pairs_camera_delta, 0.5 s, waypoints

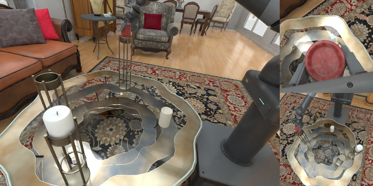R -100 -442 991, -54 45 71, 56 -44 71, 64. Camera 1109, 8 -82 -57

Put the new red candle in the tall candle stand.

position x=+0 y=+0 z=+0 rotation rx=-0.1 ry=+0.0 rz=+0.0 grip=+27
